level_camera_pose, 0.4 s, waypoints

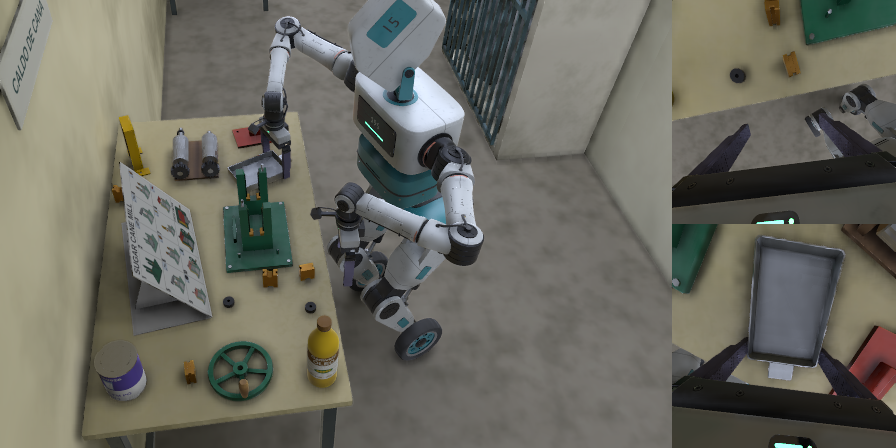R -150 1434 1598, 0 100 0, -56 0 83, 123. L 78 1355 1104, 0 100 0, -10 0 99, 128. Base. Camera 2251, 3 73 68, 100 -4 0
R463859650500600500444500583123 L520839526500600500490500599128 B500500500

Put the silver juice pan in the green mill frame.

R463858650500600500444500583114
